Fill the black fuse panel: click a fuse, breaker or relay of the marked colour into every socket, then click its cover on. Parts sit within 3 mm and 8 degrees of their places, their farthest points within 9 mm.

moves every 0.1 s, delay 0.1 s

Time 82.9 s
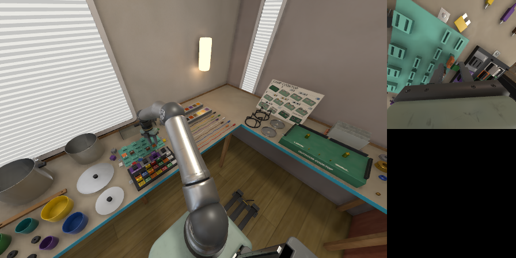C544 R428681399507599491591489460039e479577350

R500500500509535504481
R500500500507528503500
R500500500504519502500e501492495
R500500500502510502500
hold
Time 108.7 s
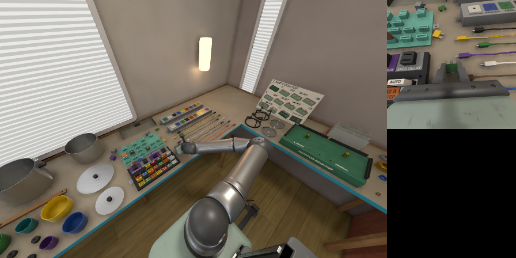C544 R470692402451564559577500564028e577618339

R499490500498500499500
R491485499493500494500
R482483499487500489500
R477485499484500486500
R476488499483500485500
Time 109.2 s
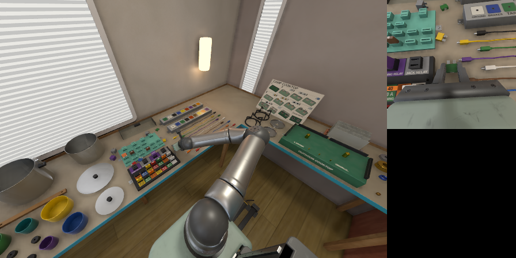C544 R465685401459577549577500564028e559591348

R474490500482501485500e438459515
R469491499480501483500e444488517
R465494496477500481500
R462495495476500481500
R463496495476500481500
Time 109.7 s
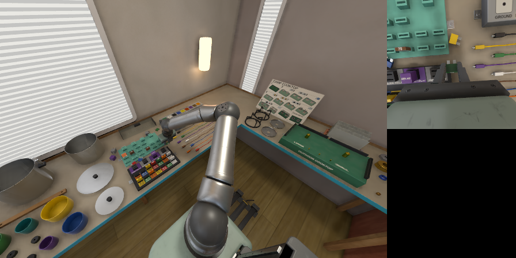C544 R448680401488598516577499564028e525584358

R465496497477500481500
R467497498479501482500e425537507
R472501498483501485500
R479506498487500489500
R489508499493500493500
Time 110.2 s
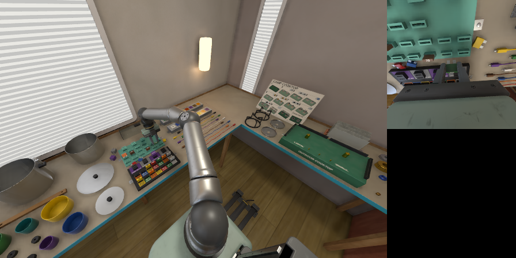C544 R430679399519595476577500564028e487603361

R498508501
R501504501500500500500
R501502501
hold
hold
